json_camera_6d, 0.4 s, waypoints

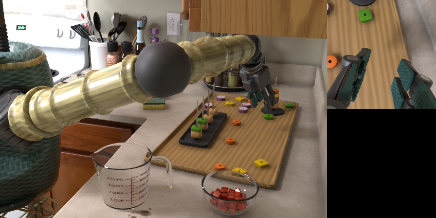R 338 -25 1325, 37 70 61, 66 26 -71, 43. Base. Camera 1490, 0 -93 -36
{"arm": {"position": [0.338, -0.025, 1.325], "rotation": [0.656, -0.663, 0.361, 0.656, 0.264, -0.707], "gripper": 0.043}, "base": [0.000, 0.000, 0.000]}

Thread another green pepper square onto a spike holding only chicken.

{"arm": {"position": [0.416, -0.040, 1.420], "rotation": [0.302, -0.752, 0.586, 0.937, 0.120, -0.329], "gripper": 0.043}, "base": [0.000, 0.000, 0.000]}
